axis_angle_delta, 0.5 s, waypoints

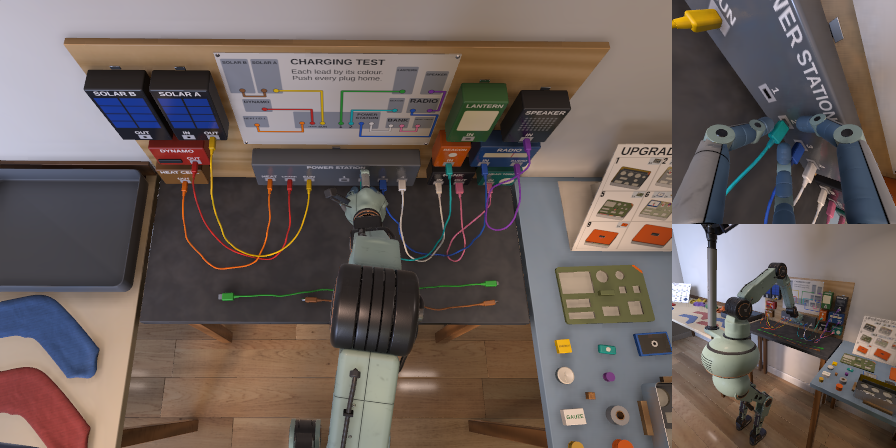R 662 2 858, 79 7 -61, 39 -83 40, 31, tips 0 -22 146, 22 12 146, -20 12 147. Base. Camera 178 31 1877, 35 2 -94, 9 -100 1

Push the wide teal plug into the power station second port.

position: -1.1 0.1 0.6; rotation: 0.47 -0.88 -0.02 1.7; gripper: 3.8; thumb: 0.0 -0.1 0.0; index: 0.9 0.5 0.3; middle: 0.1 -0.1 0.0
